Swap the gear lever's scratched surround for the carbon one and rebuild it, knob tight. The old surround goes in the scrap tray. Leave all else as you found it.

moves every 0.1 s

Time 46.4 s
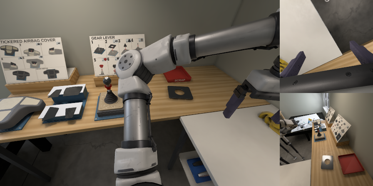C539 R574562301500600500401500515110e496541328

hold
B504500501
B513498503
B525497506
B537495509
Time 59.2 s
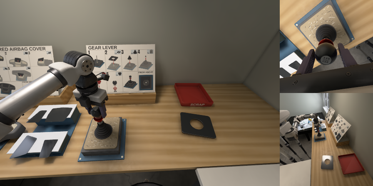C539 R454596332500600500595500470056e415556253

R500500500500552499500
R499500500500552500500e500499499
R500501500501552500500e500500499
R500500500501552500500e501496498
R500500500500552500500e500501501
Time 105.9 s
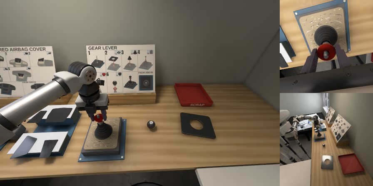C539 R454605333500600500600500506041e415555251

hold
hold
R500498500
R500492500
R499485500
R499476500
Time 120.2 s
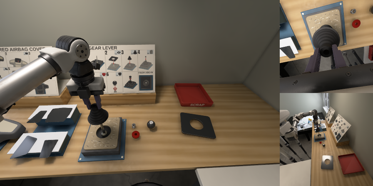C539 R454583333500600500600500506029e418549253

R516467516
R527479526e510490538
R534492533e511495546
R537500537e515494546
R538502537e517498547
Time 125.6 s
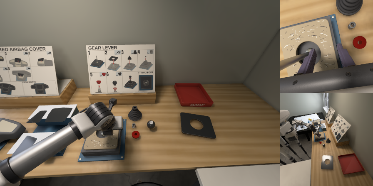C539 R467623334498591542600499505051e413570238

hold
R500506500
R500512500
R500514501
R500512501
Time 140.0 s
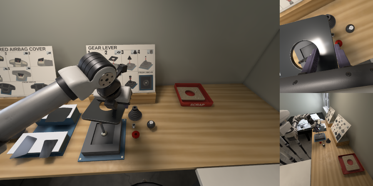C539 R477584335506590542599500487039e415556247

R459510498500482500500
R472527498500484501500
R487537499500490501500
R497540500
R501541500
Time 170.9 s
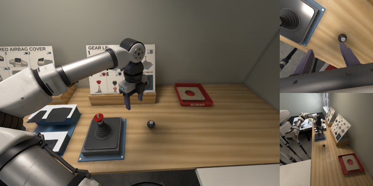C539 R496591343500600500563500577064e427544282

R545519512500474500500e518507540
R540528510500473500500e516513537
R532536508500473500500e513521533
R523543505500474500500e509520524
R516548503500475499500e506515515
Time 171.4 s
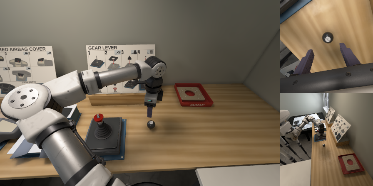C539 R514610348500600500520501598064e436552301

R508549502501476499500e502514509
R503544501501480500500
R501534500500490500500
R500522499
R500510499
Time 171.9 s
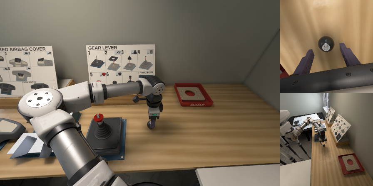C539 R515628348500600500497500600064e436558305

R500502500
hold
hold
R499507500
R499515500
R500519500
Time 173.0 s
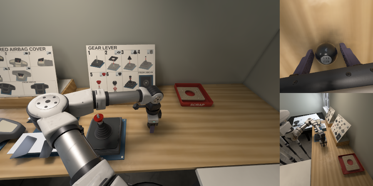C539 R515640348500600500497500600064e436564307

hold
hold
R500500500500500500460
R500500500500500500460
R500500500500500500460
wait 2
R500500500500500500460
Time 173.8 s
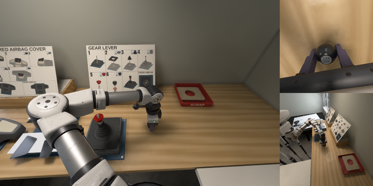C539 R515640348500600500497500600045e436564307

R500500500500500500490
R500500500500500500490
R500494500500500500490
R500483500
R500468500500501500500
R500456500500505500500
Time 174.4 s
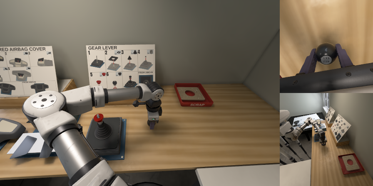C539 R515633348500600500498500600045e436560305

R499449500500509500500e500481492
R499448500500514500500e500484493
R497449500500517500500e500485493
R493449499500518500500
R486451497500519500500
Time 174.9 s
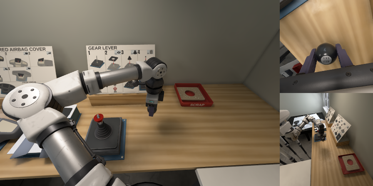C539 R513605348500600500524500597045e436551300

R478455495500519500500
R470462493500518500500
R462471491500518500500
R456480489500518500500e479512473
R452488488500518500500e479509466
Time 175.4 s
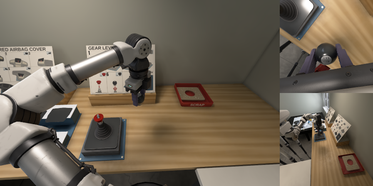C539 R496586343501600501556499583045e427551288

R450494488500518501500e481502460
R450498487500518501500e483499456
R450500487500519500500e485502457
R450500488500519500500e489501459
R452502489500518500500e492499460
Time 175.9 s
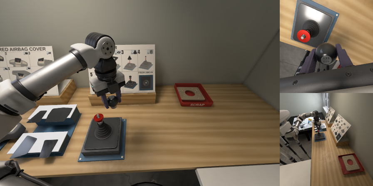C539 R471585337501600500578499562045e418552265

R454506489500518500500e495496461
R464512491500516500500e496501471
R481518495500512501500e495510486
R495518498500508501500
R500509500
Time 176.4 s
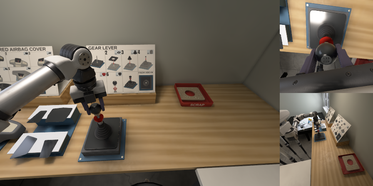C539 R454592332500600500593500537045e416555253

hold
R500499500
hold
R500501500
R500503500
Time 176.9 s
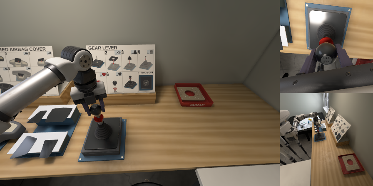C539 R454593333500600500593500537045e416555253

R500504501
R500504501
R500505500
R500505500
R500505500
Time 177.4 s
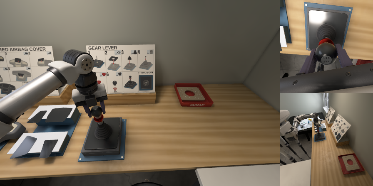C539 R454595333500600500593500537045e415556253

R500504501
R500500500
hold
hold
hold
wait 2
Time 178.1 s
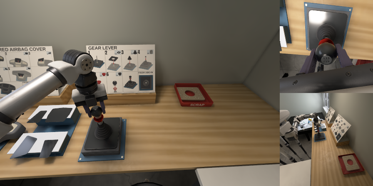C539 R454595333500600500593500537045e415556253

R499500501500506500500
R499501501500514500500e501495498
R499501501501530499500e501496497
R500501501501546499500e501497498
R500501501500553499500e499502499
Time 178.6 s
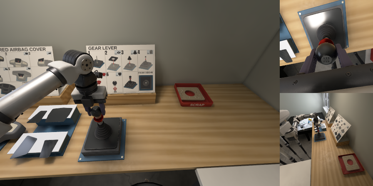C539 R453595333500600500600500505045e415555253

R500501501500554499500e498506501
R499501501501555499500e499504500
R499501501501555499500e499504500
R500501501500555499500e500499499
R500501501500555500500e499502500
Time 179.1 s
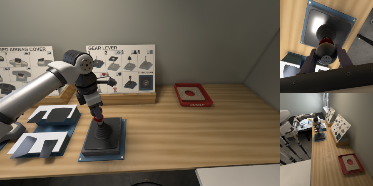C539 R454595333500600500549500413045e415556253

R499501501500555499500e500499499
R499501501500555499500e500500500
R499501501501554500500e500500499
R499501501501554500500e500501500
R500501501501555500500e500499499
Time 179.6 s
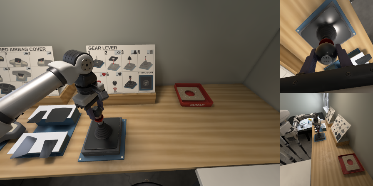C539 R454595333500600500452500412045e415555253

R500501501501555499500e499502499
R499501501501554499500e500500498
R499501501501554499500
R500501501501554499500e496517505
R500501501501551499500
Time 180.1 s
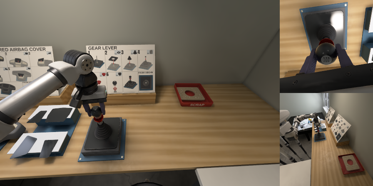C539 R453596333499600500400499494045e415558254

R500501501501532499500
R500501501500512499500
hold
hold
R500500500500500500500
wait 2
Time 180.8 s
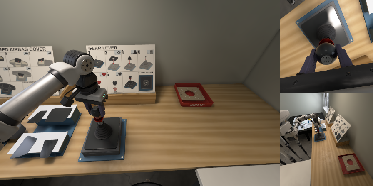C539 R454596333499600500403499523045e414561255

hold
R500500500500500500511
hold
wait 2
R500500500500498500500
R500500500500481499500e505478491
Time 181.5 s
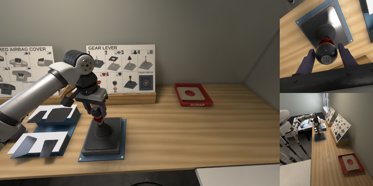C539 R454596333499600500402499519056e414561255

R500500500500460499500e508466487
R500500500500449500500
R500500500500446500500e505485495
R499500500500446500500
R500500500500446499500
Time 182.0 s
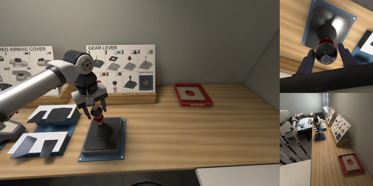C539 R453596333500600500427500431056e418549250

R500500500500446500500e503492498
R500500500499446500500e499502501
R500500500499447499500e497507502
R500500500500446500500e500500500
R500500500500446500500e500500500
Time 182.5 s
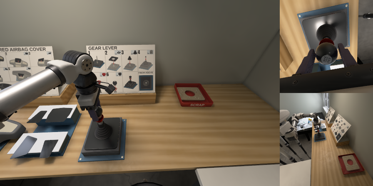C539 R454596333500600500519500402056e418547250

R500500500500446500500e502497500
R500500500499446500500e500500500
R500500500499446500500e501498500
R500500500500446500500e499503501
R500500500500446501500e500499499
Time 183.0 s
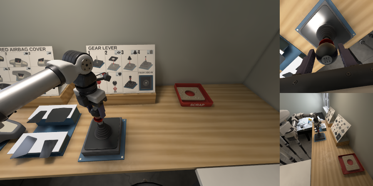C539 R453596333500600500593500464056e418547250

R500500500500446500500e500501500
R500500500499446500500e499502500
R500500500499446500500e499502501
R500500500500447500500e500500500
R500500500500447500500e500500499
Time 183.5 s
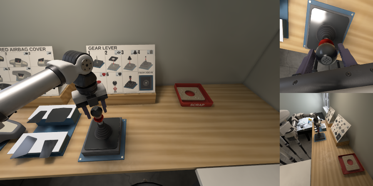C539 R453596333500600500581500559056e418547250

R500500500499446500500e501497499
R500500500499446500500e501497500
R500500500499446501500e499502501
R500500500500446501500e500500500
R500500500500446500500e500501500
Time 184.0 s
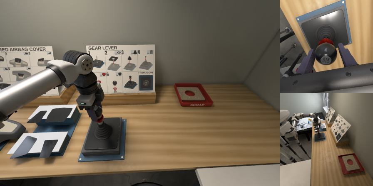C539 R454596333500600500493500600056e418547250

R500500500500446500500e501497499
R500500500499447500500e500500500
R500500500499464500500e498505502
R500500500500486500500
hold
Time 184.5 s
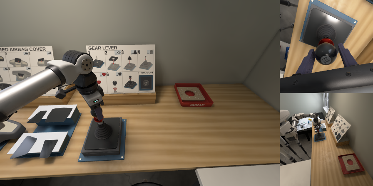C539 R453596333500600500436500577056e418548250

R500500500500500500500
R500500500500500500460
R500500500500500500460
R500500500500501500460
R500500500500503500500
R500500500500506500460
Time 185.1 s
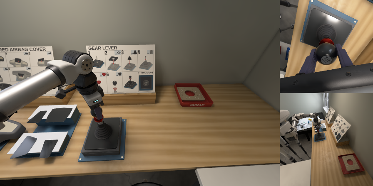C539 R454596333500600500438500579046e418548250

R500500501500522500490
R500500501501540500490
R500500501501550500490
R500500501501553500500
R500500501501554499500e498508502
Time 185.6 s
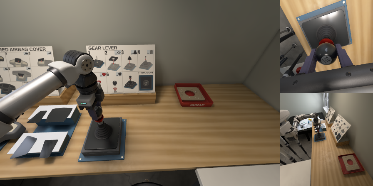C539 R454596333500600500503500600045e415555253

R500500501501553499500e500500499
R500500501501553499500e500499498
R500500501501553499500
R500500501501553499500e499502498
R500500501501553499500e499501497
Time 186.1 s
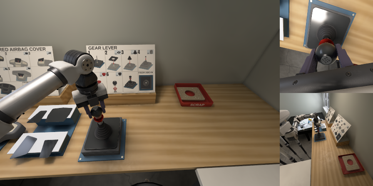C539 R454596333499600499590501544045e415556253

R500500500501553499500e500499497
R500500501501553498500e499502498
R500500500500553498500e500498497
R500500500500553498500
R500500500500553498500e499503499
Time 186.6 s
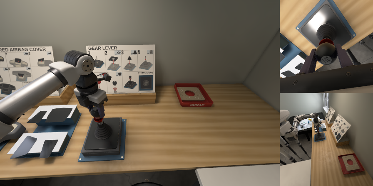C539 R453596333499600500586501449045e415556253

R500500500500553498500e500501499
R500500500500553499500e501498499
R500500500499553499500e500501502
R499500500499553499500e500499500
R499500500499553499500e500500501
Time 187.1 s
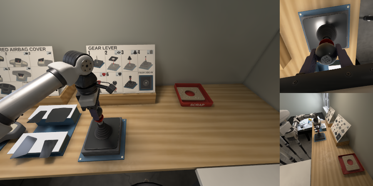C539 R454596333500600501505501400045e415556252

R499500500500553500500e500502502
R499500500500553500500e500500501
R499500501500553500500e500499500
R499500501500553500500e501497500
R499500501500553500500e500499499
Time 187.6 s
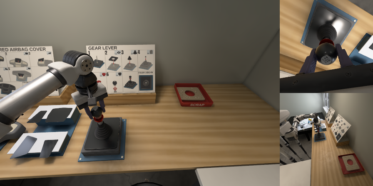C539 R454596333500600500425500433045e415556253

R499500501500553500500e500499500
R499500501500553500500
R499500501501551500500e497514505
R500500501501535500500
R500500501500515500500
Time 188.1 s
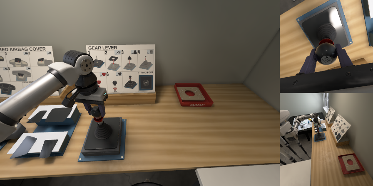C539 R454596332500600500401500515045e414559254

hold
hold
R499500501500499500511
hold
hold
hold
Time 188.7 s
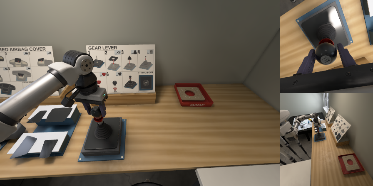C539 R453596333500600500402500518056e414560254

R501500500500498500500
R501500500500482500500
R500500500500461500500
R500500500500449500500
R500500499500447500500e506477491
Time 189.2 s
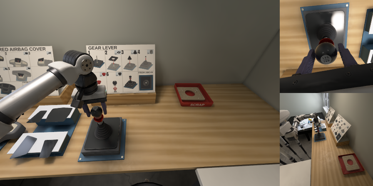C539 R454596333500600500402500480056e416555253

R500500499500447500500
R500500500500446500500
R500500500499446500500e503492498
R500500500500447500500
R500500500500447500500e500501499
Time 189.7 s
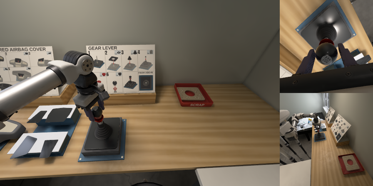C539 R454596333500600500473500404056e418546250

R500499500500446500500e498505501
R500500501500446500500e498505501
R500500500499447500500e500499500
R500500500499447500500e500499499
R500500500500446500500e501498499
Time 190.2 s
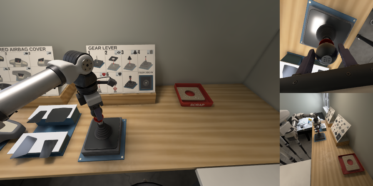C539 R454596333500600500558500419056e418547250

R500500500500446500500e500500499
R500500500500446500500e498504500
R500500500500447500500e500500500
R500500500499447500500e499501499
R500500500499446500500e501497499
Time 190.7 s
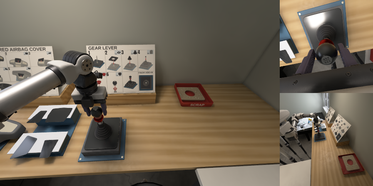C539 R454596333500600500599500515056e418547250

R500500500500446500500e500500500
R500500500500447501500e500499499
R500500500499447500500e499503501
R500500500499446500500e501498500
R500500500500446500500e500501500
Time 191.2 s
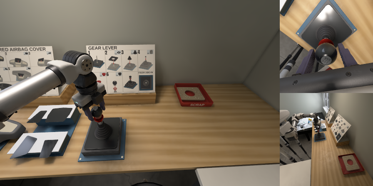C539 R454596333500600500549500587056e418547250

R500500500500446500500e501497499
R500500500499447500500e500500501
R500500500499447500500e502496501
R500500500500448500500e500501500
R499500499500464500500e499503500
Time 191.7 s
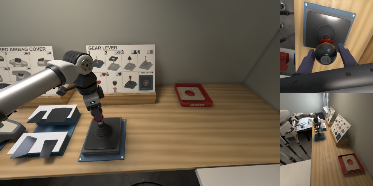C539 R453596333500600500446500584056e418546250

R500500500500485500500
hold
hold
R500500500500501500460
R500500500500502500460
